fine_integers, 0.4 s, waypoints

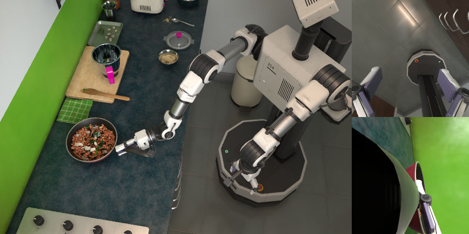R 845 -194 65, 95 -24 -19, 13 -24 96, 14. L 564 248 188, 0 0 -100, 0 -100 0, 96. Camera 1074 529 1384, -33 -45 -83, -81 58 0
84496,-19412,6534,16129,10042,10820,1449,56402,24816,18798,-31407,-2,50,9599

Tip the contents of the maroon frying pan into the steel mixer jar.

83487,-21864,9097,16032,9498,10361,50,56313,24835,18835,-31406,0,6,9600
